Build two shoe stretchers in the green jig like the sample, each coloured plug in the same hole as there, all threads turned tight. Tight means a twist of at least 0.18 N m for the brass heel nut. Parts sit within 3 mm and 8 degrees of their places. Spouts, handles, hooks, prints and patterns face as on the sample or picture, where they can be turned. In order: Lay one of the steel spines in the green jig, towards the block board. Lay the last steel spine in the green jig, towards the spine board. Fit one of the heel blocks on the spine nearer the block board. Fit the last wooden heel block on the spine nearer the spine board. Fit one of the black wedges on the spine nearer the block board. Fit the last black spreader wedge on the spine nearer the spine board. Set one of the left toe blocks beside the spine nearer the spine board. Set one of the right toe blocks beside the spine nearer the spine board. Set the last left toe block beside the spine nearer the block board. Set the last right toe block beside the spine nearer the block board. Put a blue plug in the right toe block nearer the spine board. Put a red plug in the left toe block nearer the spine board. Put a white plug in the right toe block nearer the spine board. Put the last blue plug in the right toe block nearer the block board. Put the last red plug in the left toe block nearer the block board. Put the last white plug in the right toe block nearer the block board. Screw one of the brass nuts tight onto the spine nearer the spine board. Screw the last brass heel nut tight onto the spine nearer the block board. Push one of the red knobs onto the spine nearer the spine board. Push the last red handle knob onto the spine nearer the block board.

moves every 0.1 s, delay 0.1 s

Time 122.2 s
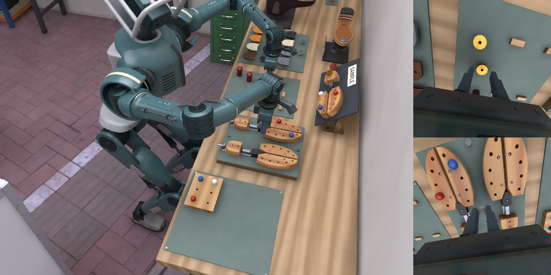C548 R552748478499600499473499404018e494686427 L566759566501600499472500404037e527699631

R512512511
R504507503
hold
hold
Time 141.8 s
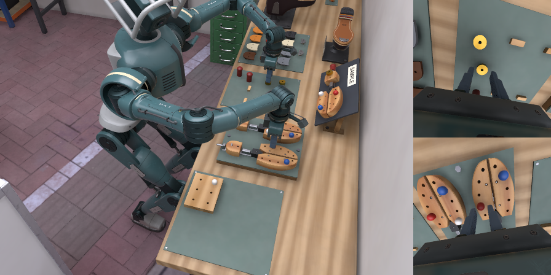C548 R557751463499600499474499404026e493688425 L566759566501600499472499404037e527699631

R449491468e454491460
R444497465e447495460
R444500465e444501464
R443503465e441508468
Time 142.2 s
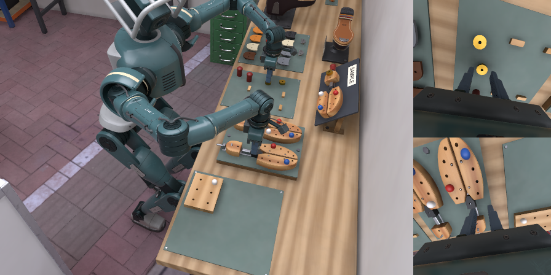C548 R534747448500600499474499404026e469685405 L566759566501600499472499404037e527699631

R444507465e439511473
R448515467e441515479
R454522471e448518486
R470524481e465514492
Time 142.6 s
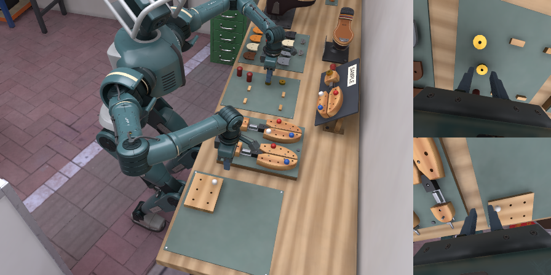C548 R514750435500600500474500404026e450690396 L566759566501600499472499404037e527699631

R486521491
R496513497
hold
R500500500500501500500
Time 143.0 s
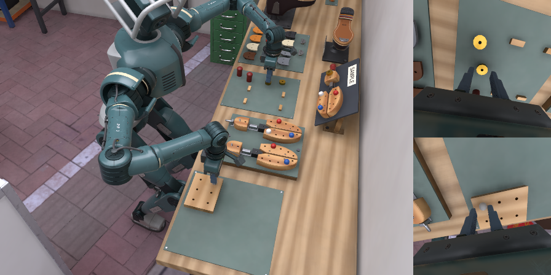C548 R505758430499600500474500404026e440694394 L566759566501600499472499404037e527699631

hold
hold
R500500500500500500503
hold
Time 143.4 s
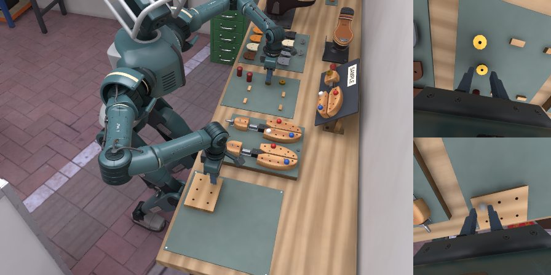C548 R505758430499600500473500404026e440694394 L566759566501600499472499404037e527699631

hold
R500503500
R500507500
R500512500
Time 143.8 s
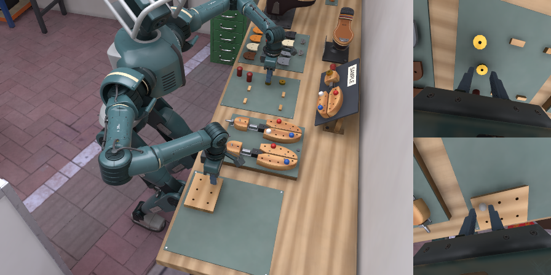C548 R505759430499600500473500404029e440694394 L566759566501600499472499404037e527699631

R500515500
R500510500
hold
R500500500
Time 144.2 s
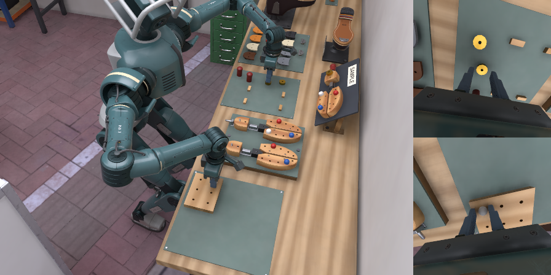C548 R505763430499600500473500404029e441696394 L566759566501600499472499404037e527699631

hold
R500500500500500500471
hold
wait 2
R500499501
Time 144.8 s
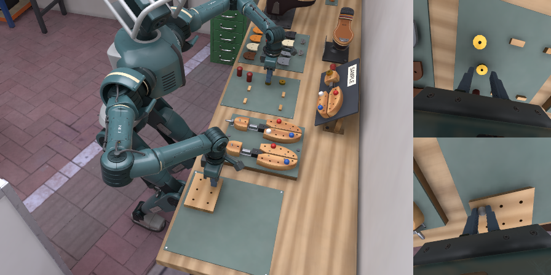C548 R505763430499600500473500404018e441696394 L566759566501600499472499404037e527699631

R500491501
R502481502
R511470506
R522465510
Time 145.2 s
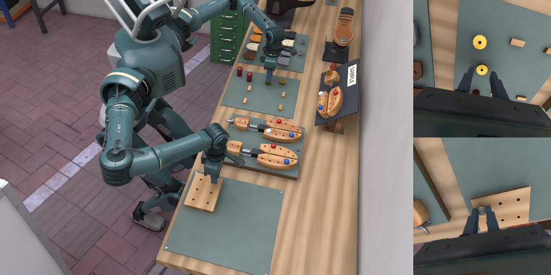C548 R507756431500600500473500404018e442694394 L566759566501600499472499404037e527699631

R536471517
R548482524e552481516
R555492527
R556498527
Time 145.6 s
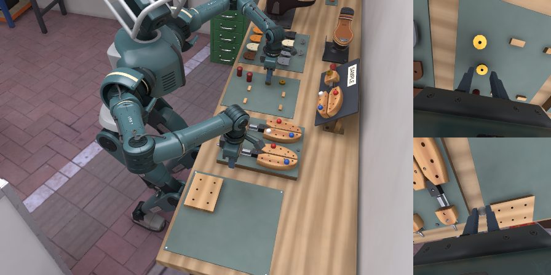C548 R523747439499600500473499404018e456688398 L566759566501600499472500404037e527699631

R554505526
R550509524
R535512516
R519513509
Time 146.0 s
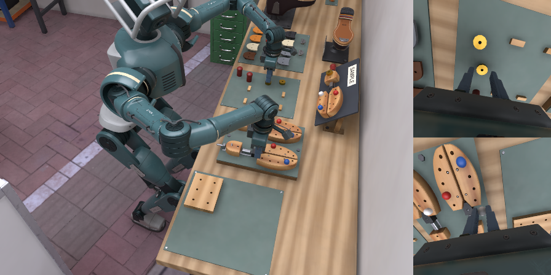C548 R546750451499600499473499404018e482688413 L566759566501600499472499404037e527699631

R507509502
R502504500
hold
hold
R499501499
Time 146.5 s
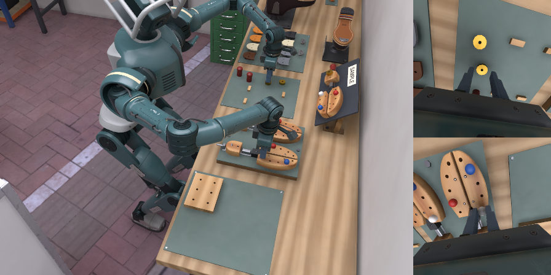C548 R548752451499600499473499404018e483689414 L566759566501600499472499404037e527699631

R499502499501499500500
R499505499
R500508500500500500500
R500510500
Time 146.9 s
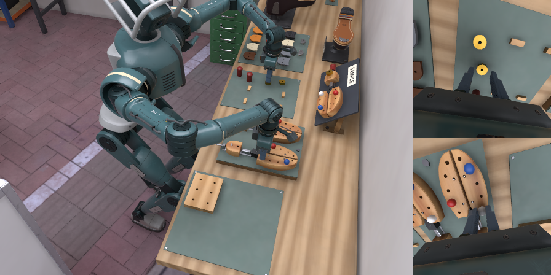C548 R547754451500600500474500404018e483689413 L566759566501600499472499404037e527699631

R500511500
R500512500
R500513500
hold
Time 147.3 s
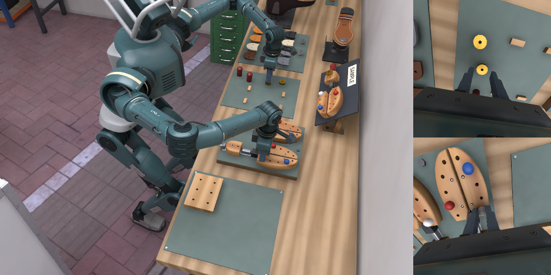C548 R548757451500600500473500404018e483691413 L566759566501600499472499404037e527699631

hold
R499505500e501499501
R499502500e500496501
R499501500
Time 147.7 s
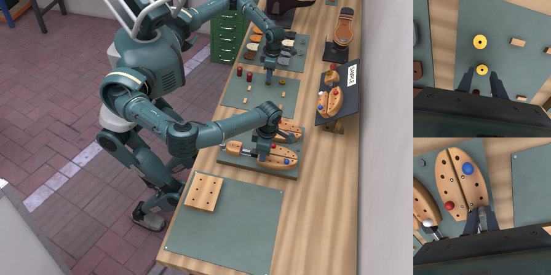C548 R547757451500600500473500404018e483691414 L566759566501600499472499404037e527699631

hold
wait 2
L500503500
L500508500
L500516500
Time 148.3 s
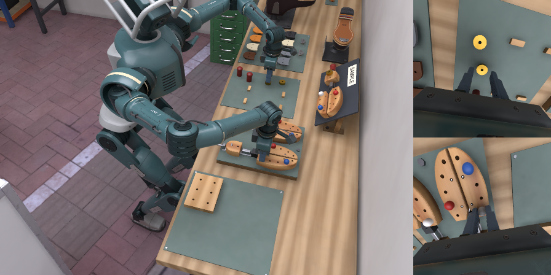C548 R547757451500600500473500404018e483690414 L566760566501600499472499404037e527699631

L500520500
L500514500
hold
hold
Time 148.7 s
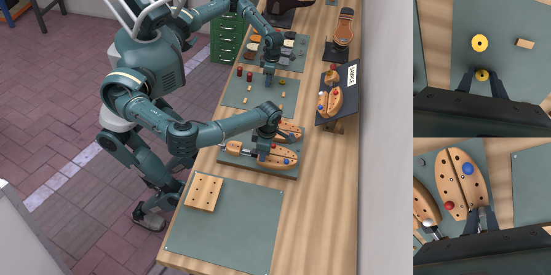C548 R547757451500600500473500404018e483690414 L566766566501600499472499404037e527702630

hold
R500501500500500501510 L500499500500501500480
R500501500500500501508
L500500500
hold
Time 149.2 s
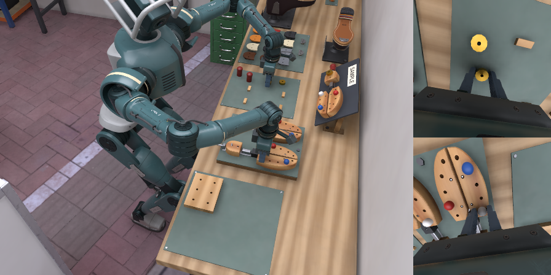C548 R547757451499600500473500404026e483690414 L566766566501600499472499404028e527702630

hold
hold
R500495500 L500493500
R500486500 L500479500
R494479494500503500500 L497466493500496500500
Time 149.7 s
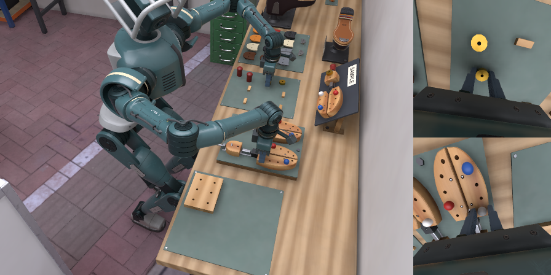C548 R547755451499600500473500404026e483689414 L566764566501600499472499404027e527700631

R484476485500507500500 L490461482500490500500
R472477473500513500500 L483464467500484500500e513484481
R461481463500518500500 L476474455500480501500e518482472
R455487457500521500500 L471484447501477501500
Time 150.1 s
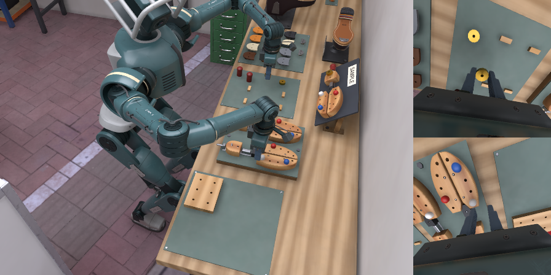C548 R539746443499600500460499408026e470685405 L561749556501600499489499401027e532694623

R453490455500523500500 L470491444500476500500
R453492455500524500500 L469496443499475500500
R452493455500524501500e444507485 L469499444499474500500e517489450
R453494456500523501500 L469501443500474500500
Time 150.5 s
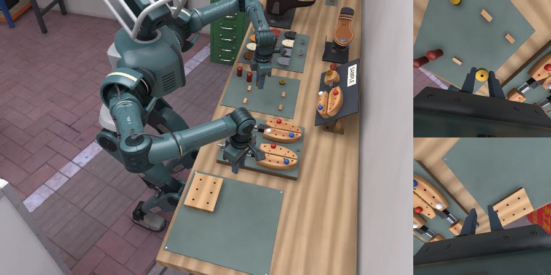C548 R522742426500600500435500424026e452687397 L549745535501600500520500402027e539691609

R455494458500520501500 L470502443499475500500
R462495464500515501500 L470505444499476501500
R473496474500510501500 L472508447499479500500e502497444
R485498486499505501500 L477511458499484500500e499499455
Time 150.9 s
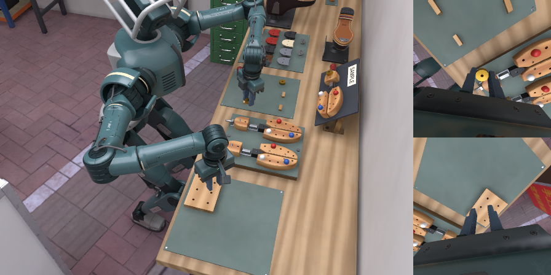C548 R503739408500600501415500447026e430693394 L537746510500600500554500416027e545688585

R495499494499502500500 L486513474499489500500
L494511488499494500500
L498506496
L500501499
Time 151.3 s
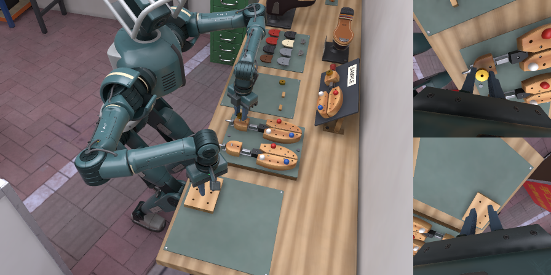C548 R500738404499600500413500451026e426695394 L530751497500600499568500427027e545688571

L501500500500500500500
hold
L500500501
L500501502
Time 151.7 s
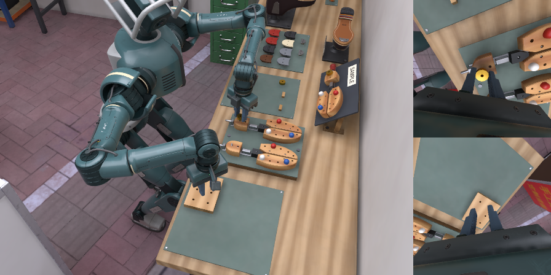C548 R500738404499600500413499451026e426695394 L530752497500600499568499427027e545689571

L500502501
L500504500
L500506500
L500506501
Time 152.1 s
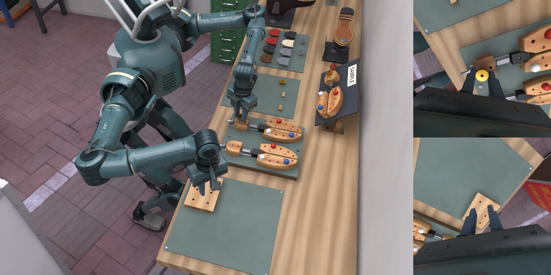C548 R500738404499600500413499451026e426695394 L530753497500600499568499427027e545689571

L500505500
hold
L500500500
hold
hold
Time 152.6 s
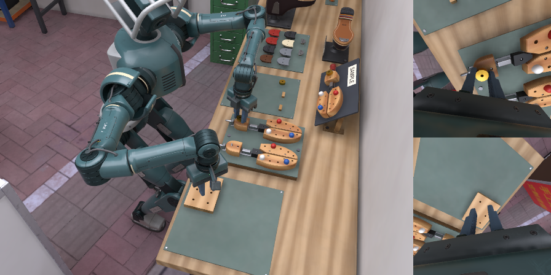C548 R500738404499600500413499451026e426695394 L530754497500600499568499427027e545690571

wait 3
L501500500500504500500
L501500500500524500500
L501500500500546500500
L501500500500557500500
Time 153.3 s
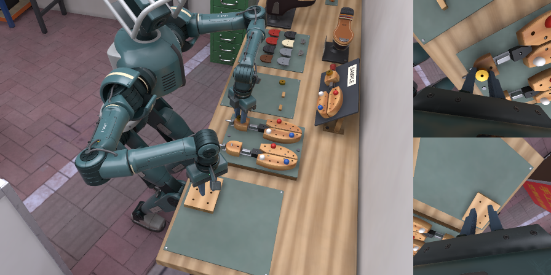C548 R500738404499600500413499451026e426695394 L530754497500600499548499412027e545691571

L500500500500559499500e500503498
L500500500500559499500
L500501500500559500500
L500501500500560500500e501505501
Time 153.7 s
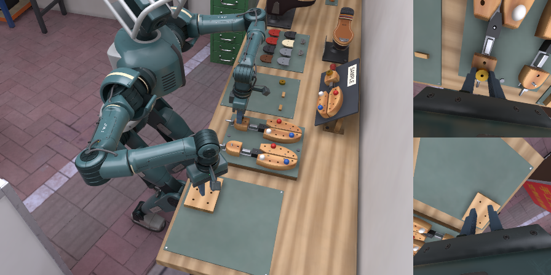C548 R500738404499600500413499451026e426695394 L530754497500600499464499407027e545693571

L500501500500560499500
L501501500500559499500
L501501500500560500500e500503499
L501501500500560500500
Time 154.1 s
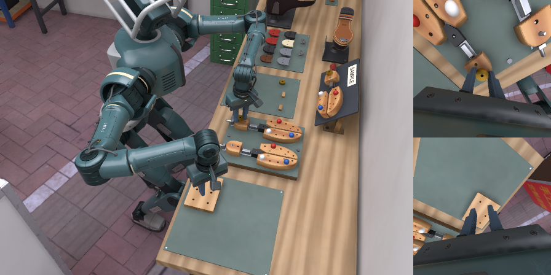C548 R500738404499600500413499451026e426694394 L530754497500600499405500469027e546695571

L501501500500559499500
L501501500500559499500
L501501500500559499500e500502499
L501501500500560499500
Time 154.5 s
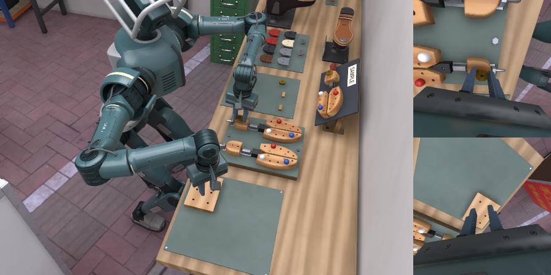C548 R500738404499600500413499451026e426695394 L530754497500600499416500554027e546697571

L501501500500560499500
L501501500499560500500e500502500
L501501500499560500500
L501501500499559499500
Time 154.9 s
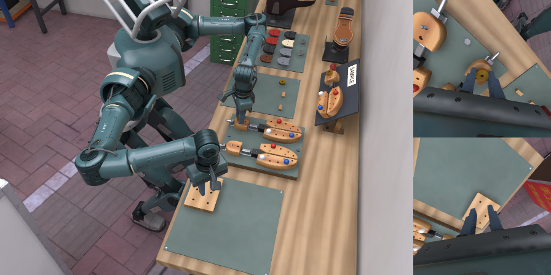C548 R500738404499600500413499451026e426695394 L530754497499600499489501599027e546698571

L501502499499559499500
L501502499500559500500e500501499
L501502499500560500500
L501502499499560500500
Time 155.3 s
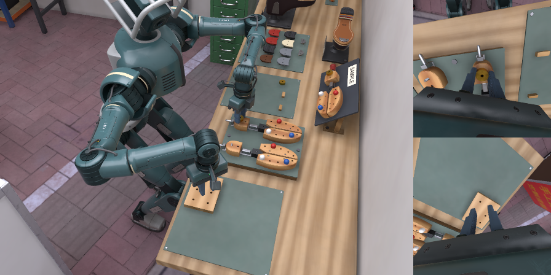C548 R500738404499600500413499451026e426695394 L530754497499600500569501573027e546699571

L501502499499556500500
L501502499499535500500
hold
hold
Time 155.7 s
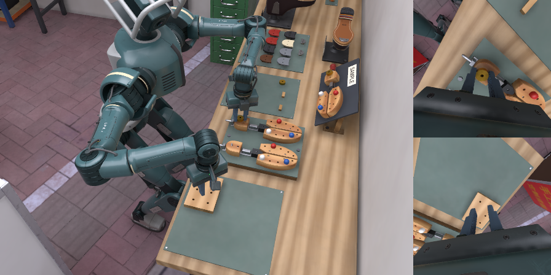C548 R500738404499600500413499451026e426695394 L530754497499600500599501516027e546701571

L501502499500500500500
hold
hold
L500500500500500500500
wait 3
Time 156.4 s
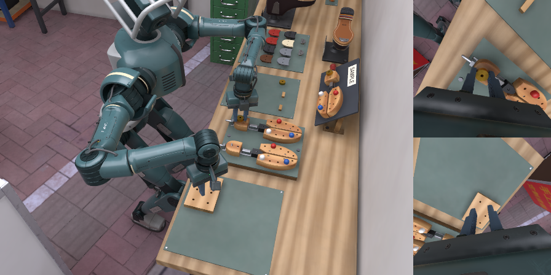C548 R500738404499600500413499451026e426695394 L530754497499600500599501515027e546701571

L501501499500497500510
L501502499499492500508
L501502499499473499500
L499500500500453500500
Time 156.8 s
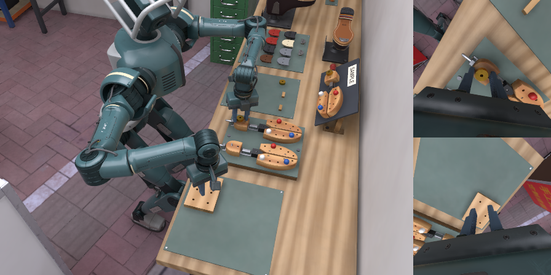C548 R500738404499600500413499451026e426695394 L530755497499600499597501525035e546701571

L499499500500443500500e500498500
L500500500500440500500
L500500500500440500500e500496501
L500500500500441501500
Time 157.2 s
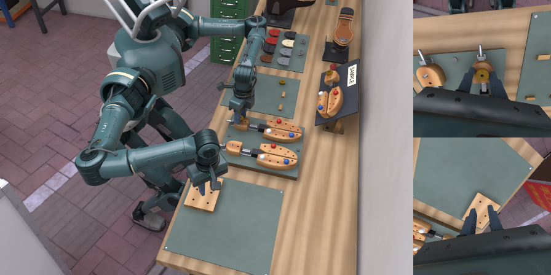C548 R500738404499600500413499451026e426694394 L530755497500600499546501589035e546701571

L500500500500441501500
L500500500500441500500e500496501
L500500500501441500500
L500499500500441500500
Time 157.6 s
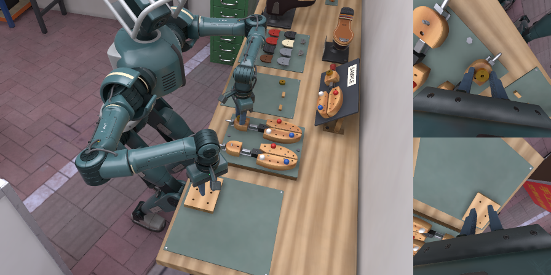C548 R500738404499600500413499451026e426695394 L530755497500600498461501592035e546700572

L500500500500441501500
L500500500500441501500e500497501
L500500500500441500500
L500500500500441500500
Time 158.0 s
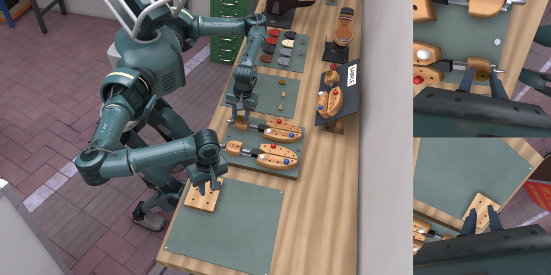C548 R500738404499600500413499451026e426695394 L530755497500600498404500529035e546699572

L500500500500441500500e500496501
L501500500500441500500
L500500500500441501500e499494498
L500500500500440501500
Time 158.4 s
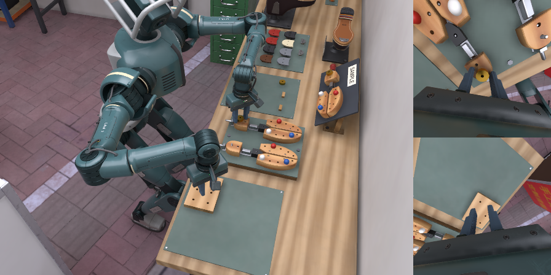C548 R500738404499600500413499451026e426694394 L530755497501600499417500445035e546697571

L500499500500441500500
L500500500500441500500
L500500500500441500500e500497501
L500500500500441501500
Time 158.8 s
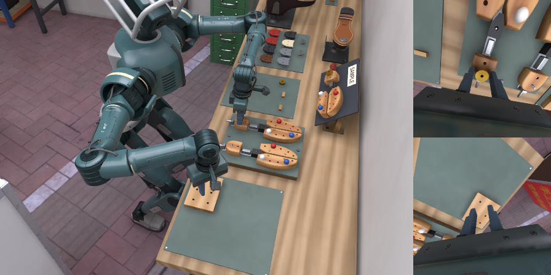C548 R500738404499600500413499451026e426695394 L530755497500600499500499400035e546695571

L500499500500441501500e499494499
L500500500500445500500
L500500500500465500500
L500500500500487500500
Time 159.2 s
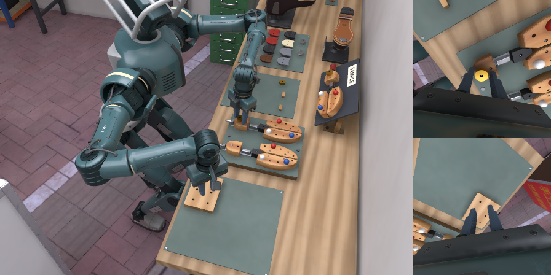C548 R500738404499600500413499451026e426695394 L530755497500600499565500424035e545694571

L500500500
hold
L500500500500501500482
L500500500500502500500
